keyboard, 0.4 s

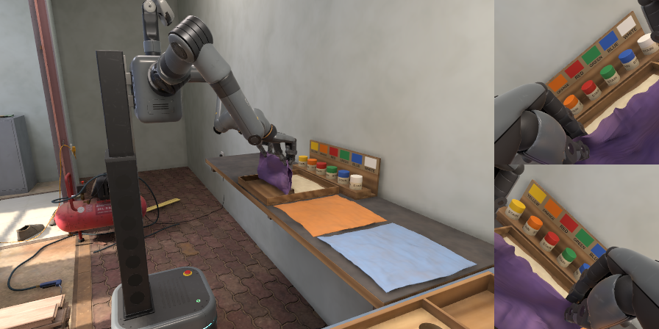R 147 276 1124, 24 97 10, 83 -26 49, 0, tips 17 40 124, 24 53 124, 6 50 126, -14 43 56. L 84 280 1284, 26 96 9, -91 27 -32, 0, tips 16 -37 124, 24 -53 126, 6 -51 125, -14 -43 56. Base. Camera 1218, 0 25 97, 100 1 0

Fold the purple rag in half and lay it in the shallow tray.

R> d14 r26 w5 L> d13 r27 w5 j1
